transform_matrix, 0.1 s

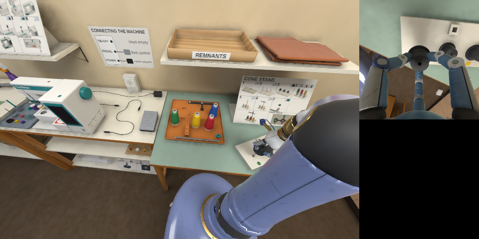R 340 -205 915, 12 4 -99, 2 -100 -3, 32, tips 0 -24 146, 22 12 146, -20 11 146. Base. Camera 16 160 1469, 64 7 -77, 11 -99 0
matrix: 0.992 0.023 0.124 0.340 0.018 -0.999 0.037 -0.205 0.124 -0.035 -0.992 0.915; gripper: 0.032; thumb: 0.000 -0.024 0.146; index: 0.022 0.012 0.146; middle: -0.020 0.011 0.146
base: 0.000 0.000 0.000

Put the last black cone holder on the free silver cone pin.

matrix: 0.992 0.022 0.123 0.340 0.017 -0.999 0.037 -0.205 0.124 -0.034 -0.992 0.886; gripper: 0.017; thumb: 0.001 -0.016 0.143; index: 0.014 0.004 0.143; middle: -0.016 0.009 0.145
